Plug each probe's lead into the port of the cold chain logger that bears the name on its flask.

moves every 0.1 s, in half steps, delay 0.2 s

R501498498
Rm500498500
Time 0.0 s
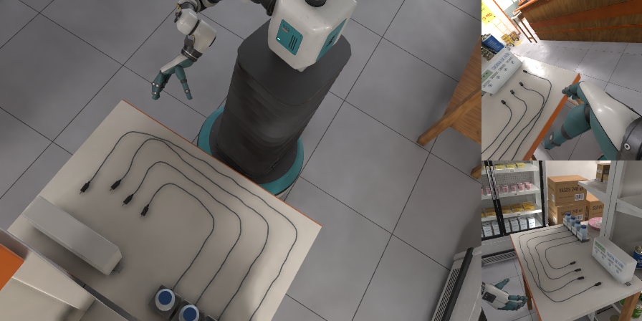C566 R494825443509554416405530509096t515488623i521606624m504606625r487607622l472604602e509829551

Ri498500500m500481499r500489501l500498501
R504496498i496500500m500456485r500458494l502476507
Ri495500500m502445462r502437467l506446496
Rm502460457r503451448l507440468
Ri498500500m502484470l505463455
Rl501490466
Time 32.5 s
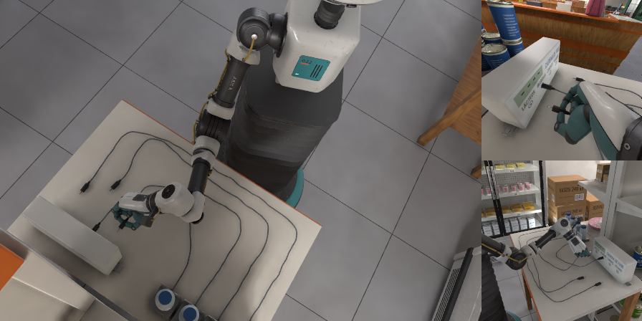C566 R466833336473587458416500554002t517534606i519556609m507545563r490542556l478541551e528817413

R493502485
R497500493
hold
hold
hold
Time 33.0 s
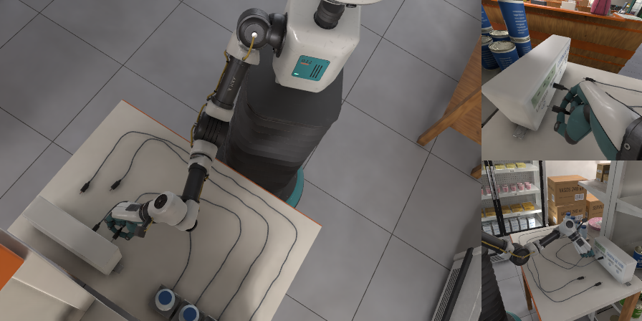C566 R462836329475587457415501552002t517534606i519556609m507545563r490542556l478541551e527813409

R502494501
R499494497
R498494496
R498496496
R501496496
R501496496
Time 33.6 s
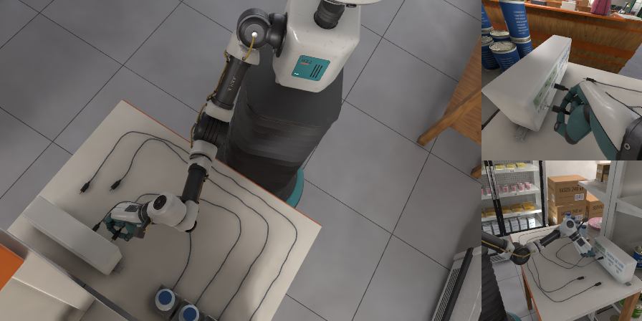C566 R462836328474587457415500552002t517534606i519556609m507545563r490542556l478541551e527812408

R499496497
R499496497
hold
hold
hold
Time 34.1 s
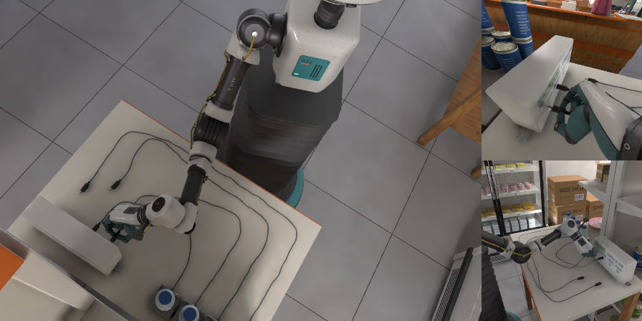C566 R461836327475587457415500552002t517534606i519556609m507545563r490542556l478541551e527811407

R501494496t503523486i505479484r500501500
R498494492t504527481i506475479l500501500
R496494488t505527480i507474478
R499494484t505528480
R497494483
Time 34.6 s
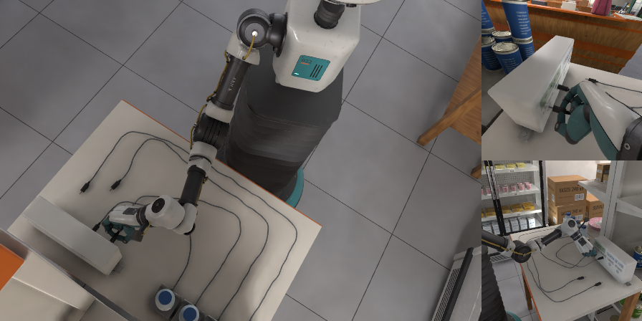C566 R461836326474587458415500552001t516535606i518557609m507545563r490542556l478541551e527810406

R497492483
R496492481
R496492478t507526482i507472477
R495494475
R495494472
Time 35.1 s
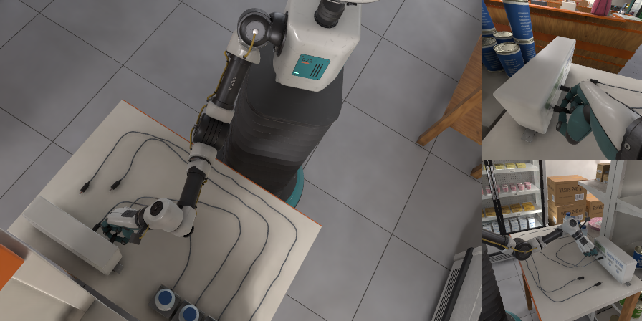C566 R460836325474587458415500553000t514536605i518558609m507545563r490543556l478542551e527808403

hold
hold
R496492481
hold
hold
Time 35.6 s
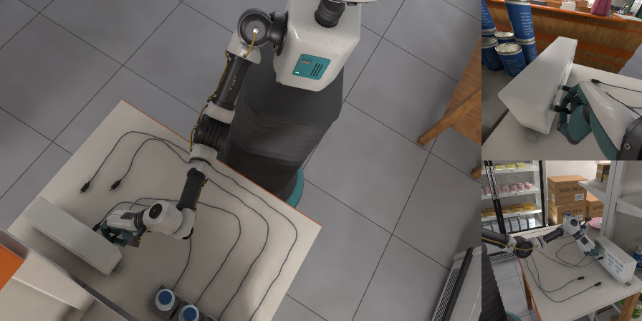C566 R459836323474587458415500553000t513537605i518558609m507545563r490543556l478542551e527806401

R495494482
R494494484
R494496488
R496496492
R499496497
R502496501
R503496502
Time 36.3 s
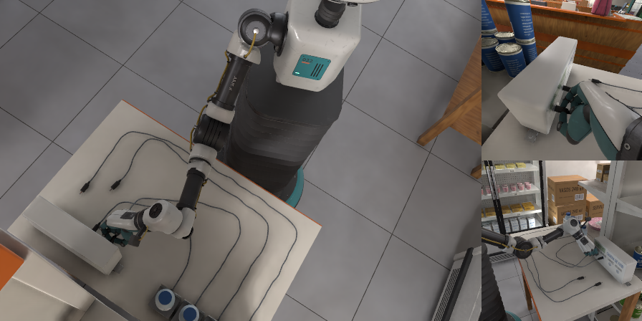C566 R459836323474587457415500553000t514536605i518558609m507545563r490543556l478542551e526807402

R503496502
hold
hold
R504496505
R505496506t506526481
hold
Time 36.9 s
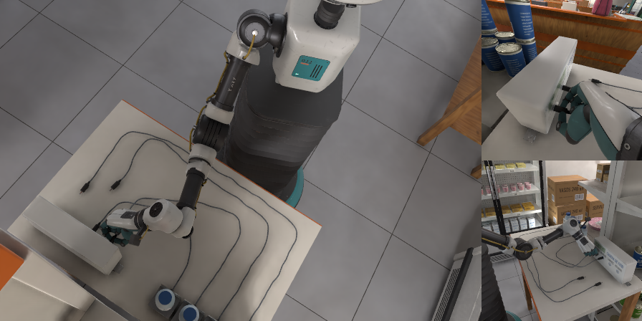C566 R459836323474587457415500552000t515536605i518558609m507545563r490543556l478542551e527808403

hold
R503494502
hold
hold
hold
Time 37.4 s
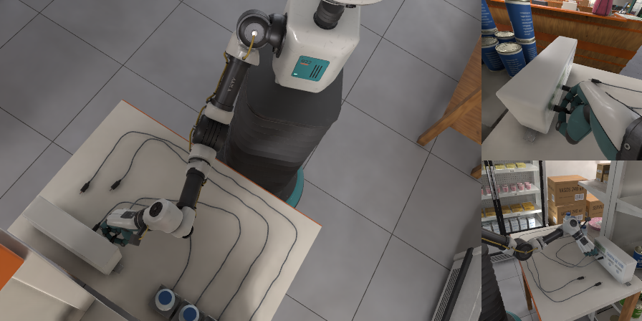C566 R460836324475587457415501552000t515536606i518558609m507545563r490543556l478542551e527808404

Rt503517489i504481488
Rt501503499i501496499
Rt500498500i500502500
Rt500496500i499504499
Rt501493500i499508499m500500502r500499501l500499501
Rt501492501i499508499m500499506r500498504l500500503
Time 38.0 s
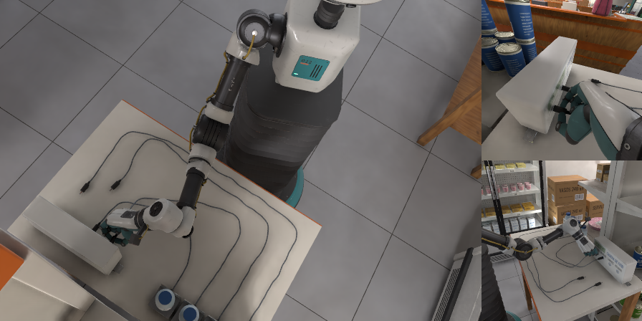C566 R460836324474587457415501552002t515535606i518558610m507545563r490543556l478542551e527808404

Rt502496500i500504499m500498507r500499503l500499504
Rm500499507r500499507l501498506
Rt501501500i500499500m500500505l501498503
Rm500501504l500500502
Rr500500502l500500502
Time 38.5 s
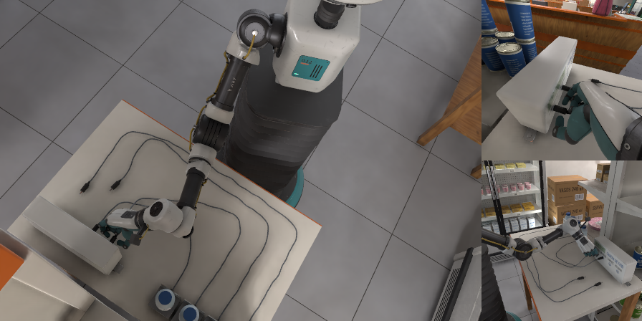C566 R460836324475587457415501552013t517527606i518567608m507543570r490541561l478540556e527808404

hold
Rr500500501
R502492504t500499500i500501500l501499501
R504484508
R507474515
R508462520500502500500
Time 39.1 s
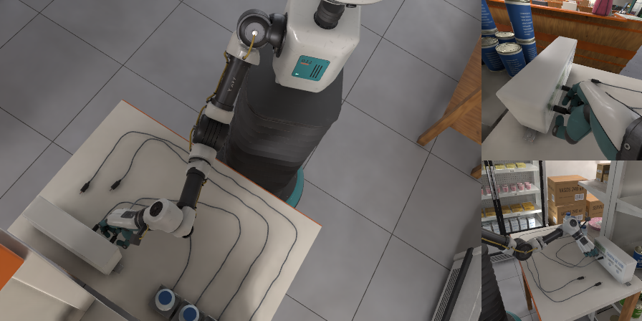C566 R460836324474587457415501552013t517528607i517567608m507544574r490540566l478539559e527808404

R505458535
R500468560500504500500
R494488583500506500500
R491500594500506500500
R492506596502506501500
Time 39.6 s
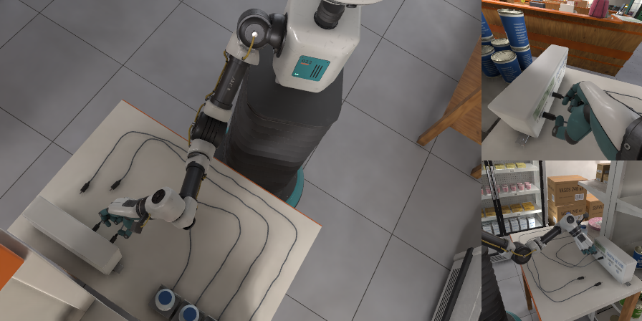C566 R460828332474587458415501553014t517527607i517567608m507544574r490540566l479539560e525812409

R492508596502506501500
R491512594500506500500
R491522591500506500500
R493534578500506500500
R495542553
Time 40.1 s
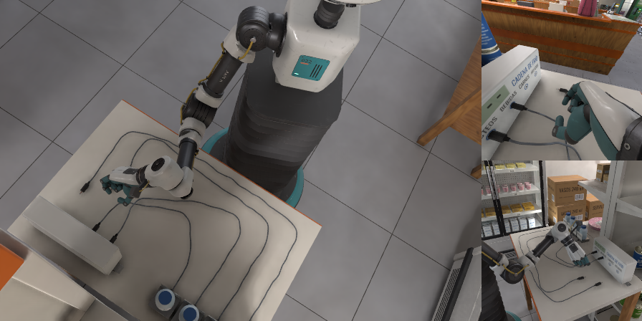C566 R457831357471587459418500558014t517527607i517567608m507544574r490540566l479539560e516822431

R497542532500504500500
R501534520
R502520511
hold
hold
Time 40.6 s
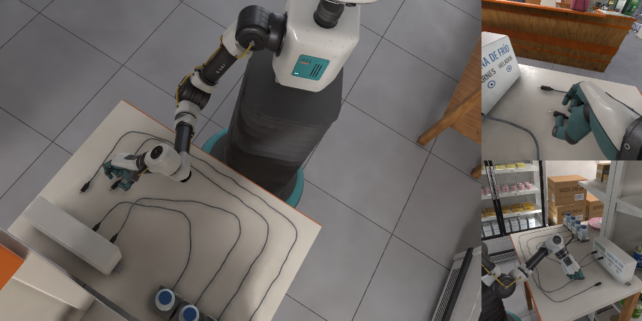C566 R456841370470586460421501561014t517527607i517567608m507544574r490540566l479539560e512825447

hold
hold
hold
R501498498
hold
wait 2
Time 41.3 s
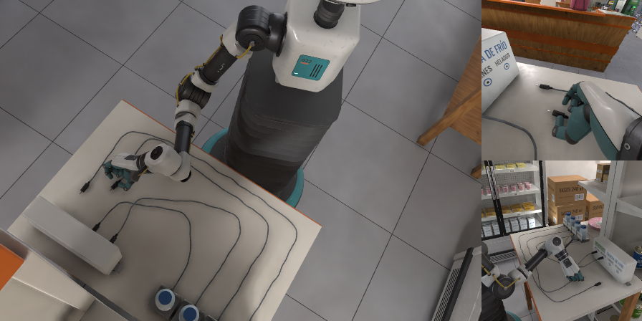C566 R455842371470587460421500561014t517527607i517567608m507544574r490540566l479539560e513825448

R503506499
R503516499
R502522501
R502520501
R504514501
R503508499
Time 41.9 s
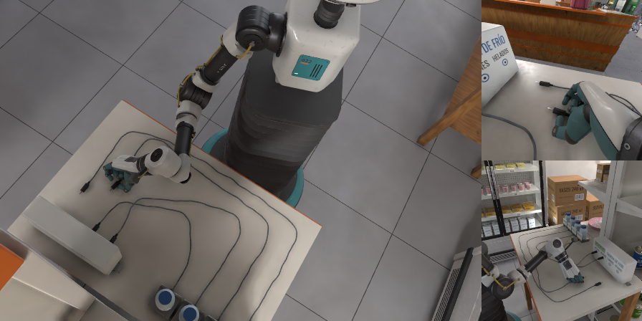C566 R455846370470587460421500561014t517527607i517567608m507544574r490540566l479539560e514826448

R502502501
hold
Rt500505500i500495500
hold
Ri500495500
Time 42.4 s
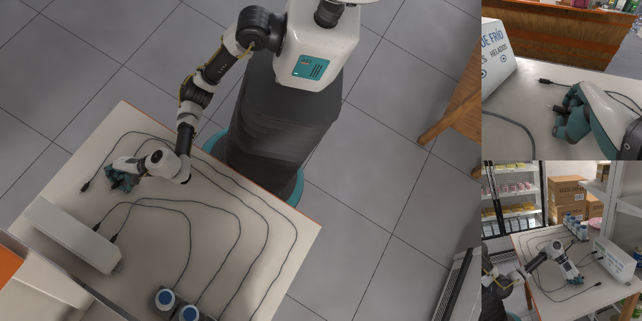C566 R456848370470587460421500561014t517527606i517567608m507544574r490540566l479539560e515826448

Ri501495500
Rt500501500i501495500
Rt500502500i501495500
Rt500503500i500495500
Rt500500499i500499499
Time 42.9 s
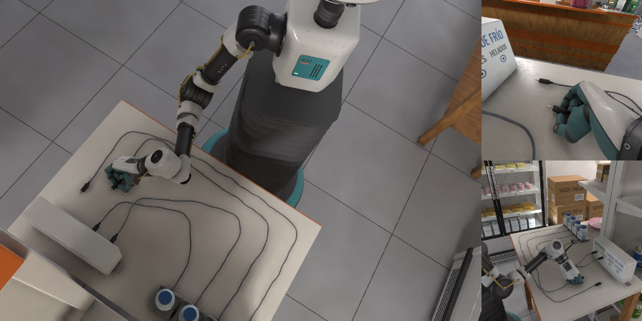C566 R456848370470587460421500561005t518532607i518560608m507544574r490540566l479539560e515826448

Rt500503497i500497497m500500498r500500498l500501498
Rt501505496i501495496m500500497r500500497l501500497
Rt501503498i501497498m500500497r500500497l501500497
Rt500499500i500498499m500500497r500500497l501500497
Rm500500497r500500497
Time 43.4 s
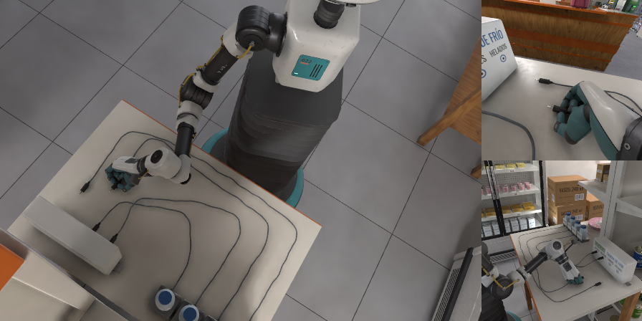C566 R456848370470587460421500561002t518534605i518558607m507544572r490540564l479539558e515826448

Rm500500497l500501498
Rt500502500m500500497r500501498
Rt500503499i501496499
R502490501t500506498i501494498r500501498l500501499
R502482501i501493497m500500498r500501498l500501498
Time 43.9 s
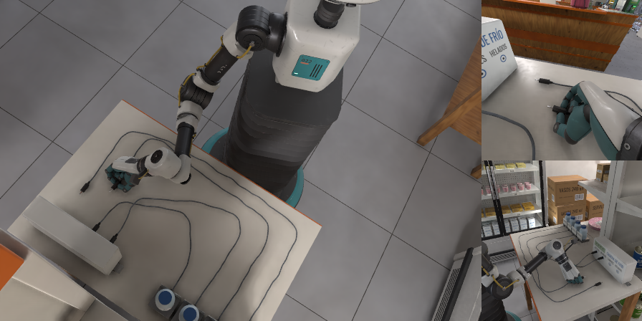C566 R456848370470587460421500561004t518533606i518558607m507544567r490541560l479540554e515826448

R498468499t500507497i501492496m500500497r500501498
R494458498500498500500r500501498l500501498
R476452496500496500500m500501498
R456452494500494500500r499501498
R435460489500494500500
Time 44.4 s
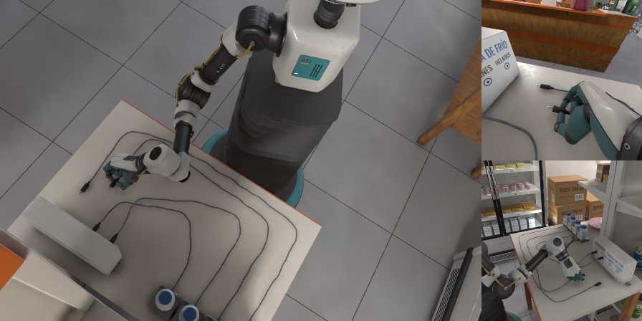C566 R454842370470587460420500560002t517534606i518557608m507544564r490542557l478542552e512825448

R421468484500494500500
R415476478500494500500
R417484469502494501500t501508496i502491495
R432494461501494503500t501510495i502490494
R450502453499494502500t501511494i502488493
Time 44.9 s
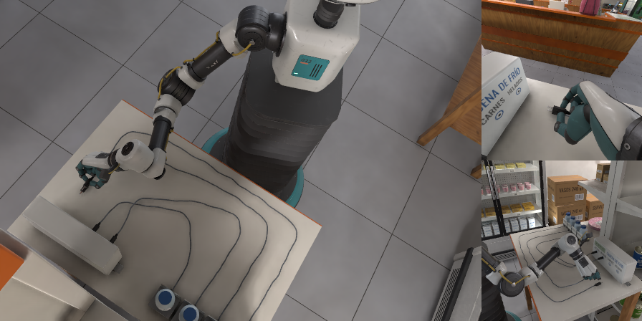C566 R435834366473587459417501556002t517534606i518557608m507545563r490543556l478542551e499815445

R466508454t502512494i503487493
R478508461500498500500t502514493i503486492
R488506472t502515492i503485491
R494502484t501513493i503487492
R499498494t501508496i502491495m500500499l500500499
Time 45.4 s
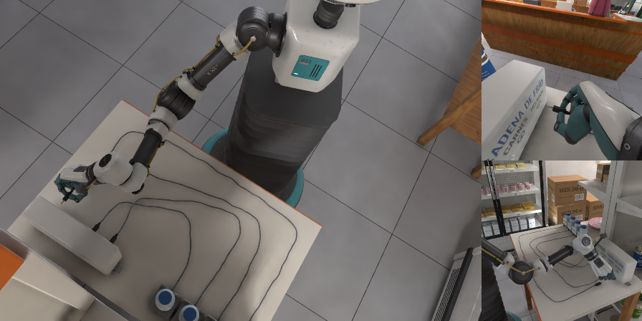C566 R423836355475587458415501553002t518534606i518557608m507545563r490543556l478542551e499810431

R503496499499500502500t500506497i501493496
hold
hold
R502496501t501506497
hold
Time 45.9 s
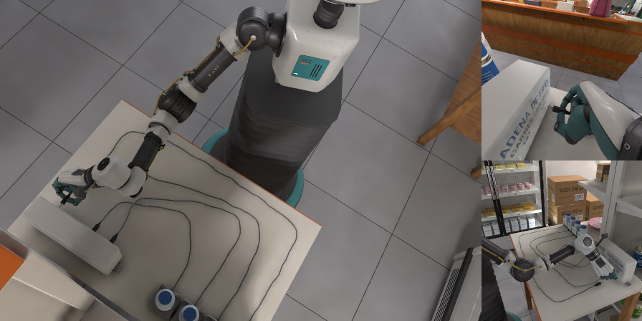C566 R422836353474587458415500553002t517534606i518557608m507545562r490543556l478542550e500809427

R500496500
R499496497
R499494494
R499494494
R498494496
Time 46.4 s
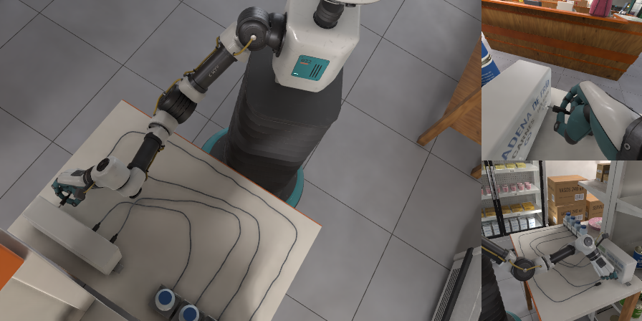C566 R422837352474587458415500553002t518534606i518557608m507545562r490543556l478542550e500809427

R498496496
R498496496
R499496497
R501496498
R501496498t501507497i502492496m500500501
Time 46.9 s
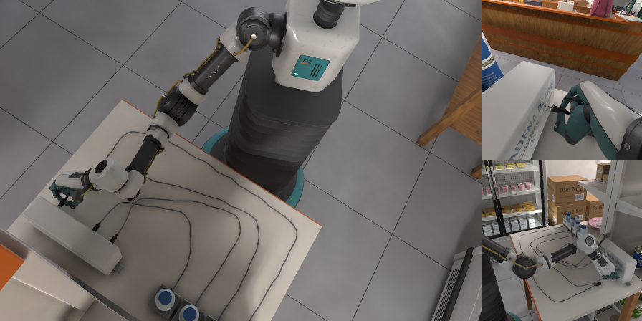C566 R421836351474587458415500553002t518534606i518557608m507545562r490543556l478542550e501808424

Rt501509496i502490494
Rt501510495i502489493
Rt502512494i503487492
R501496498t503519489i504481487r500500501l501500501
R500496493t504526482i506475480
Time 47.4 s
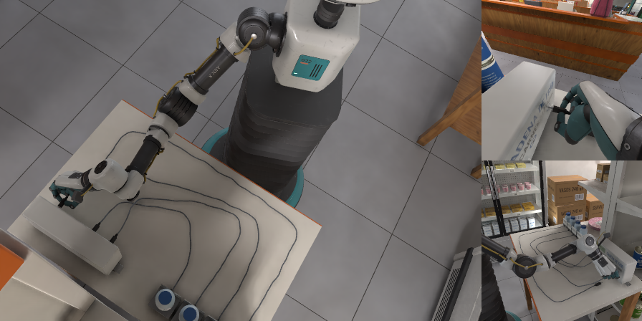C566 R421836350474587458415500553002t517534606i518557608m507545563r490543556l478542550e501808424

R499494487t504527481
R499494484t505528481i507474479r500500499
R497494483t505527481
R497492483
R496492481
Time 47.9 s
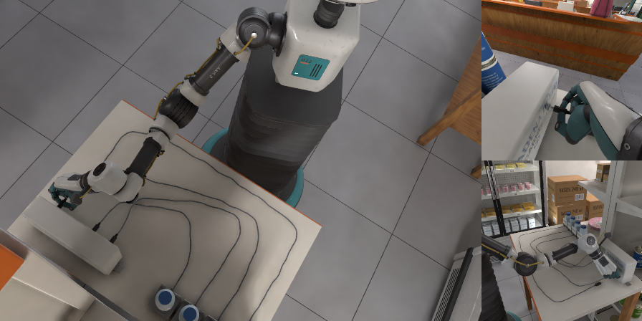C566 R420837349474587458415500553001t516535606i518557608m507545563r490543557l478542551e501807421

R496492478
R495492475
R495492472
R497492476
hold
